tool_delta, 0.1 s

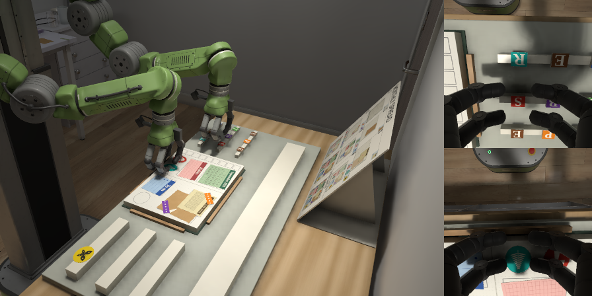R -133 626 885, 0 100 0, 43 0 90, 23, tips 19 -20 131, 18 19 130, -18 21 131, -18 -22 131. L 11 603 1028, 0 100 0, 43 0 90, 28, tips 19 21 131, 18 -22 131, -18 -22 130, -18 22 131. Base. Camera 657, 2 53 85, 100 -5 0

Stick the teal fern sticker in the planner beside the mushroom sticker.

R500500501500500500501t500498500i500502500m500485492r500515492 L500500500t500500500i500500500m500499500r500500500 B500500500
